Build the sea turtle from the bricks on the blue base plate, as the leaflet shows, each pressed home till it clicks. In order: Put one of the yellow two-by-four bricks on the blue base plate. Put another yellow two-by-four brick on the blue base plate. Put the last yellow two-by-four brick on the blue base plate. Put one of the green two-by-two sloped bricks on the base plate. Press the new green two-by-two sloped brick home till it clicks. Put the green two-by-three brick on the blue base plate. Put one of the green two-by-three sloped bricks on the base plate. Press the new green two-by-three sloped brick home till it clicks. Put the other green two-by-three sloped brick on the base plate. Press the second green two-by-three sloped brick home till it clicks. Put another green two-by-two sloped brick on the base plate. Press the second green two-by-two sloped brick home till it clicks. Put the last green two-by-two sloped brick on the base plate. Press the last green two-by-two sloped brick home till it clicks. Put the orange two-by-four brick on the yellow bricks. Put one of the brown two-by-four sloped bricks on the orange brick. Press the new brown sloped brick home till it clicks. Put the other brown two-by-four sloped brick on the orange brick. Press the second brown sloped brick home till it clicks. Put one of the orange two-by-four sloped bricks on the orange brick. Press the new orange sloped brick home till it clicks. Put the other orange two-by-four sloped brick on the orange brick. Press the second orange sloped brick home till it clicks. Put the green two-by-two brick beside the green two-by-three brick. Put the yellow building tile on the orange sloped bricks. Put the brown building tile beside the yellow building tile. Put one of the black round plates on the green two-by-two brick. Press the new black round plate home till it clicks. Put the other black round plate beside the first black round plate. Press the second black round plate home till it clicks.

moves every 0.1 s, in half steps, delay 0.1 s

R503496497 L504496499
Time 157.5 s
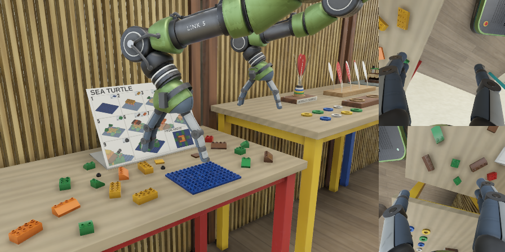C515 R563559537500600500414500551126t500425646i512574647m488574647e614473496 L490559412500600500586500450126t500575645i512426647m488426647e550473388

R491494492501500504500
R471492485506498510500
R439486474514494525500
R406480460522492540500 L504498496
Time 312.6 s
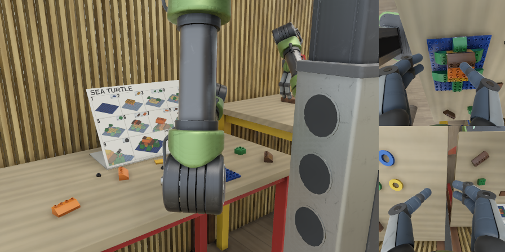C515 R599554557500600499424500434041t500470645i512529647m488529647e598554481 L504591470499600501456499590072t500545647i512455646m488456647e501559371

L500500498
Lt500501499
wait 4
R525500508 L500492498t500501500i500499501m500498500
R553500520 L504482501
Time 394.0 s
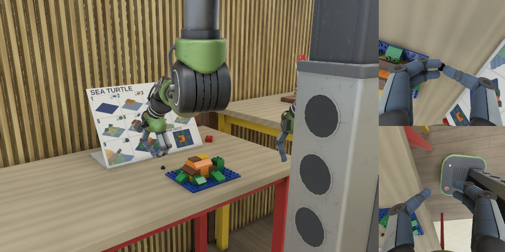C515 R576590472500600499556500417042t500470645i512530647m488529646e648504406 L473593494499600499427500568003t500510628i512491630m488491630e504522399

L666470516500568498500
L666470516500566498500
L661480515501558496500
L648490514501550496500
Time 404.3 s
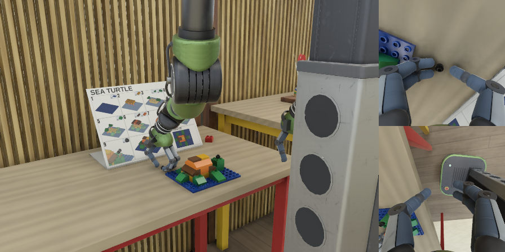C515 R576590472500600499556500417042t500470645i512530647m488529646e648504406 L474609503500600500418499557025t500522629i512480631m488480630e502520414

Lt500496500i500505500m500505500
Lt500496501i500505500m500505500
Lt500496501i500505500m500505500
Lt500496501i500505500m500505500
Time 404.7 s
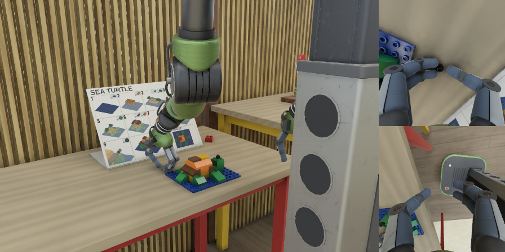C515 R576590472500600499556500417042t500470645i512530647m488529646e648504406 L474609503500600500418500557013t500516629i512486631m488486630e502520414

Lt500495500i500505500m500505500
Lt500498500i500505500m500505500
Lt500499499i500501499m500501499
Lt500498498i500502498m500501498
Li500501498
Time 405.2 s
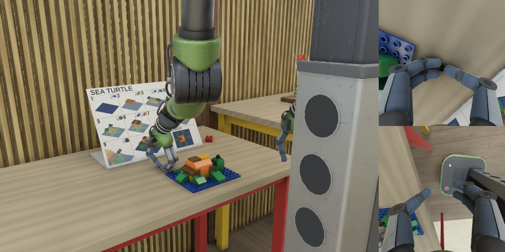C515 R576590472500600499556500417042t500470645i512530647m488529646e648504406 L474609503500600500418500557006t500513630i512490631m488490631e502520414

L500500498
hold
hold
L500496498
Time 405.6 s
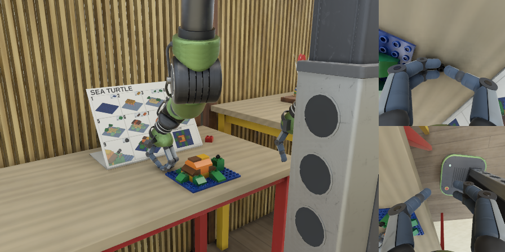C515 R576590472500600499556500417042t500470645i512530647m488529646e648504406 L474609503500600500418500557006t500512629i512490630m488489630e502521414

L500494498
L500492500
L500492500
L498488500
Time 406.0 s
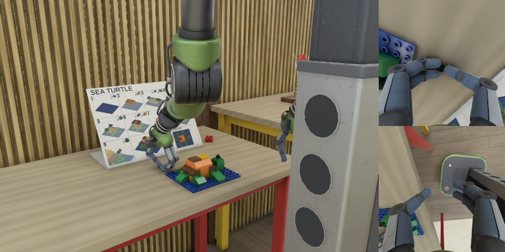C515 R576590472500600499556500417042t500470645i512530647m488529646e648504406 L474609503500600500418500557006t500512629i512490630m488489630e502521414

L500480498
L500460498
L509440496500496500500t500499500m500502499
L541418491500480500500
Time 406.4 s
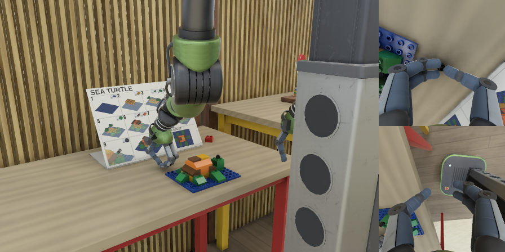C515 R576590472500600499556500417042t500470645i512530647m488529646e648504406 L474606503500600500418500557004t500511628i512490630m488490630e502521413

L579408485500462500500
L619418481500444500500
L644440476500434498500
L657458473498428498500
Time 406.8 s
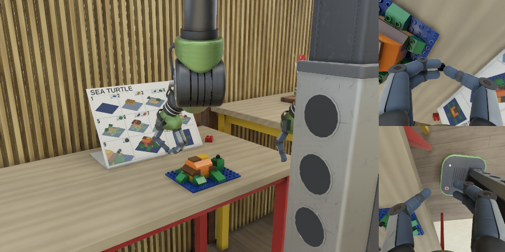C515 R576590472500600499556500417042t500470645i512530647m488529646e648504406 L484592501500600500409500542004t500511628i512490630m488490630e504521409

L661468474498426500500
L657480473498430500500
L645492475498438500500
L611512479498456500500
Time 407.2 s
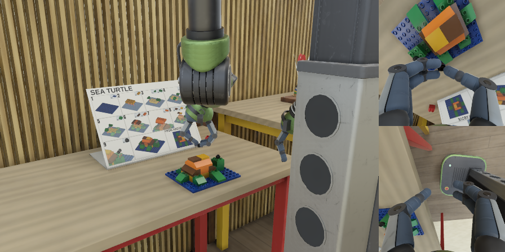C515 R576590472500600499556500417042t500470645i512530647m488529646e648504407 L510586497500600501400500503004t500511628i512490630m488490630e508521413

L575524486498472500500
L539524492
L515514495500494498500
hold
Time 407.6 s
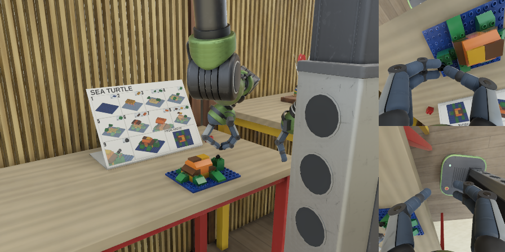C515 R576590472500600499556500417042t500470645i512530647m488529646e648504407 L525589495499600500401499483004t500511628i512490630m488490630e513519418

hold
hold
L498510500
L498520502
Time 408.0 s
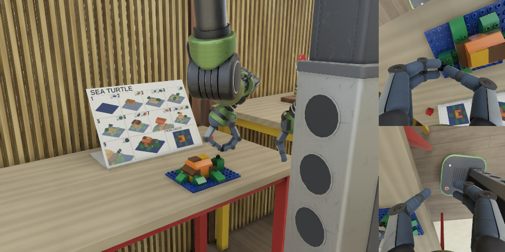C515 R576590472500600499556500417042t500470645i512530647m488529646e648504406 L525590495500600500402500482004t500511628i512490630m488490630e513519418

L498528502
L498530502
L498526502
L498518502
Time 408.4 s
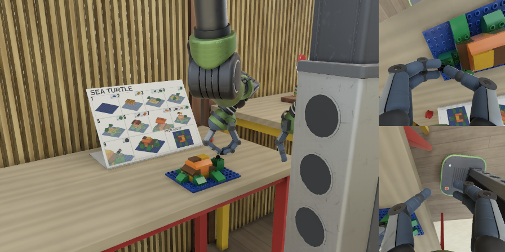C515 R576590472500600499556500417042t500470645i512530647m488529646e648504406 L525593495500600500402500482004t500511628i512490630m488490630e513519419

L496510501
hold
L498504500
L498504500
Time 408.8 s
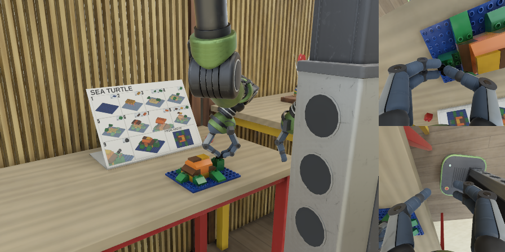C515 R576590472500600499556500417042t500470645i512530647m488529646e648504406 L525596496500600500402500482004t500511628i512490630m488490630e513519420

hold
Lm500501500
hold
hold
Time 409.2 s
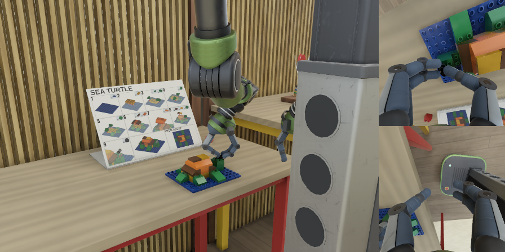C515 R576590472500600499556500417042t500470645i512530647m488529646e648504406 L524597496500600500402500482004t500511628i512490630m488490630e513519420

Lm500500499
Lt500504500i500495500m500495500
L500500500t500509501i500490501m500490501
Lt500511501i500489501m500489501
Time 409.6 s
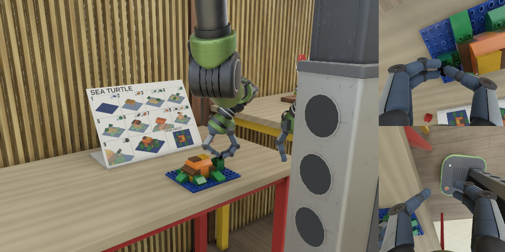C515 R576590472500600499556500417042t500470645i512530647m488529646e648504406 L524597496500600500402500482005t500512628i512490630m488489630e513519420

L500496500
L500492498t500504500
L504488499
L508486500
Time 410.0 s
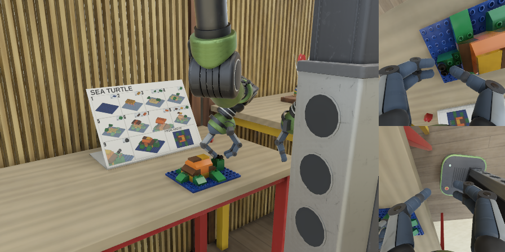C515 R576590472500600499556500417042t500470645i512530647m488529646e648504406 L525596496500600500402500482026t500522629i512479631m488479631e513519420

L508490500
L506494499
hold
L500498498
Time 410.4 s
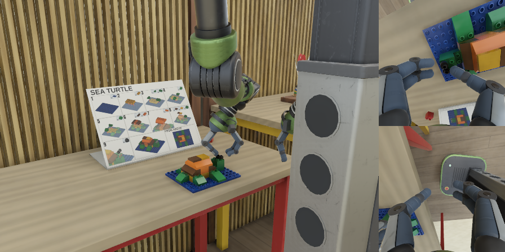C515 R576590472500600499556500417042t500470645i512530647m488529646e648504406 L526595496500600500402500482027t500523629i512479631m488479631e514519420

hold
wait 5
L511496498
L520492500498500500500
L526494502
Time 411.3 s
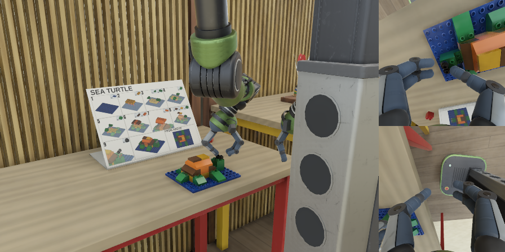C515 R576590472500600499556500417042t500470645i512530647m488529646e648504406 L526594496500600500402500482027t500523629i512479631m488479631e514519420

L522498501
L513504499500500500500
L504508499
L498512498
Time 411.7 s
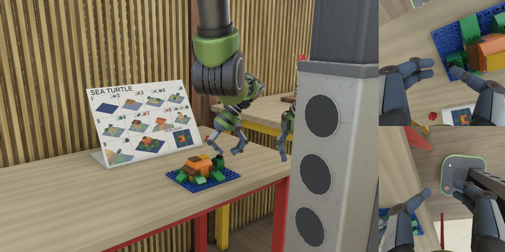C515 R576590472500600499556500417042t500470645i512530647m488529646e648504406 L530594496500600499402500482027t500523629i512479631m488479631e515518422

L497516497
L495518495500500498500
L495518495
L495516495t500502502
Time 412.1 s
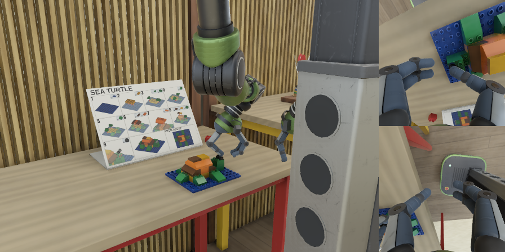C515 R576590472500600499556500417042t500470645i512530647m488529646e648504406 L530596496500600500402500482025t500521628i512479631m488479631e515518423

L497512495
L501506496t500503505
L502498498t500504505
L504488499500500500500t500505505
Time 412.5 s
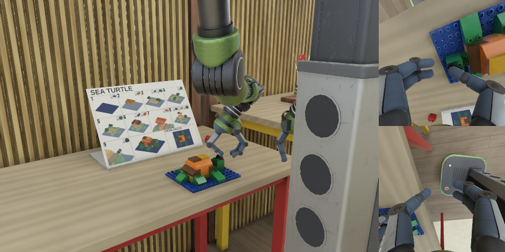C515 R576590472500600500556500417042t500470645i512530647m488529646e648504407 L529596496500600500402500482024t500520627i512479631m488479631e515518422

L502480498t500505504
L500480498t500504503
Lt500500499
Lt500498498
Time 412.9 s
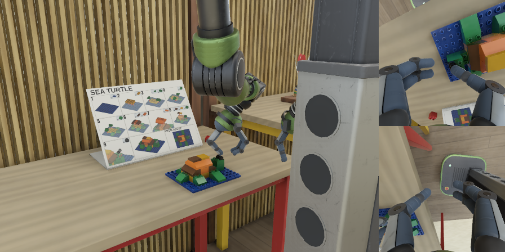C515 R576590473500600499556500417042t500470645i512530647m488529646e648505406 L530594496500600500402500482029t500525632i512479631m488479631e515518422

hold
hold
L498490498t500503499i500496500m500496500
L497482495t500512502i500487502m500488502
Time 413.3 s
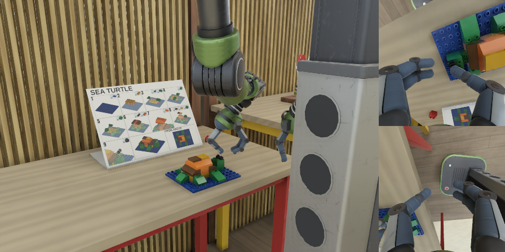C515 R576590472500600499556500417042t500470645i512530647m488529646e648504406 L530593496500600500402500482028t500523630i512479631m488478631e515518422

L488476481t500515508i500484508m500484508
L473474463
L451468432
L432458407
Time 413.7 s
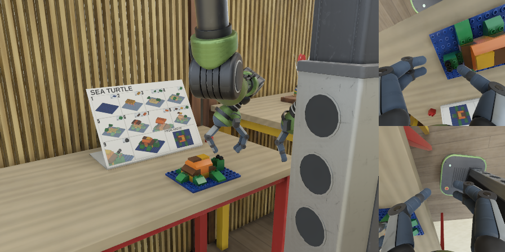C515 R576590473500600499556500417042t500470645i512530647m488529646e648504406 L528589493500600500402500482058t500538637i512463638m488463638e514519418

L418450388
L412446380
L410446378
L410446378
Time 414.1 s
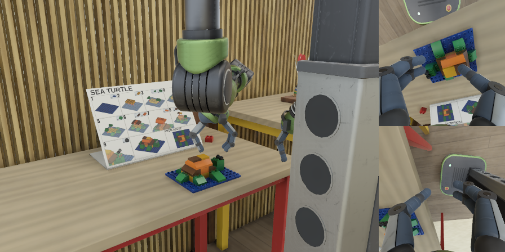C515 R576590472500600499556500417042t500470645i512530647m488529646e648504406 L515581476500600500402500482060t500539638i512462639m488462639e506522400

L417448385
L425454395
L442464420
L458474442
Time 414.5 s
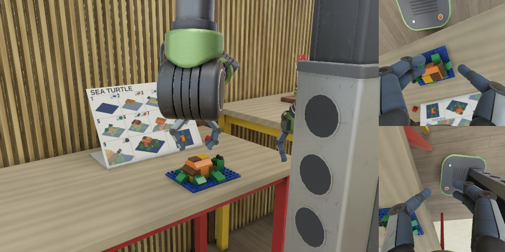C515 R576590472500600499556500417042t500470645i512530647m488529646e648504406 L501573457500600500402501482060t500539638i512462639m488462639e500520378

L476484468
hold
L497498495
hold
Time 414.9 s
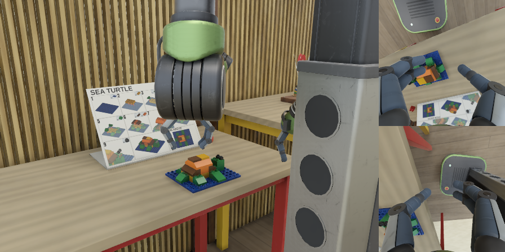C515 R576590472500600499556500417042t500470645i512530647m488529646e648504406 L497570452500600500402500482060t500539638i512462639m488462639e500518370

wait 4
L500500502
hold
hold
L500500500
hold
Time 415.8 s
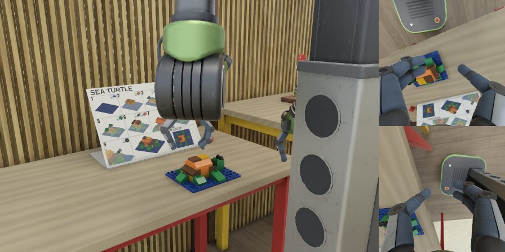C515 R576590472500600499556500417042t500470645i512530647m488529646e648504406 L497570452500600500402500482060t500539638i512462639m488462639e500518370

hold
hold
hold
hold
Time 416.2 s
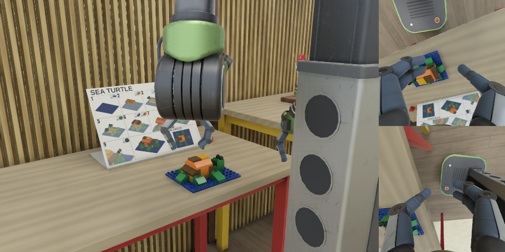C515 R576590472500600499556500417042t500470645i512530647m488529646e648504406 L497570452500600500402500482060t500539638i512462639m488462639e500518370

hold
hold
hold
hold
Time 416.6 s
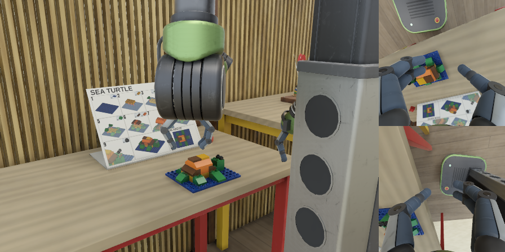C515 R576590472500600499556500417042t500470645i512530647m488529646e648504406 L497570452500600500402500482060t500539638i512462639m488462639e500518370

done
